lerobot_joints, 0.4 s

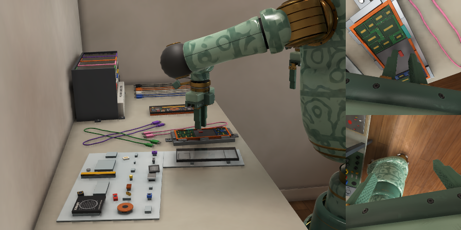R joints 102 61 -109 128 -126 91 -139, 379 -254 890, -1 0 -100, 0 -100 0, 110. L joints 78 37 -90 96 100 -95 103, 486 174 805, 0 0 -100, 23 -97 0, 22. Torso joints 295. Base. Camera -504 1121 1285, 73 -61 -31, -65 -76 -3
{"right_j1.pos": 101.8, "right_j2.pos": 61.1, "right_j3.pos": -109.4, "right_j4.pos": 128.3, "right_j5.pos": -125.9, "right_j6.pos": 90.9, "right_j7.pos": -139.0, "right_grip.pos": 100, "left_j1.pos": 77.6, "left_j2.pos": 36.8, "left_j3.pos": -90.0, "left_j4.pos": 96.0, "left_j5.pos": 100.1, "left_j6.pos": -95.2, "left_j7.pos": 102.8, "left_grip.pos": 20, "t1.pos": 295.3, "forward.pos": 0.0, "left.pos": 0.0, "turn_left.pos": 0.0}

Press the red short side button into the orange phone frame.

{"right_j1.pos": 101.8, "right_j2.pos": 61.1, "right_j3.pos": -109.4, "right_j4.pos": 128.3, "right_j5.pos": -125.9, "right_j6.pos": 90.9, "right_j7.pos": -139.0, "right_grip.pos": 100, "left_j1.pos": 78.3, "left_j2.pos": 37.4, "left_j3.pos": -91.0, "left_j4.pos": 96.8, "left_j5.pos": 100.2, "left_j6.pos": -94.2, "left_j7.pos": 119.5, "left_grip.pos": 20, "t1.pos": 295.3, "forward.pos": 0.0, "left.pos": 0.0, "turn_left.pos": 0.0}
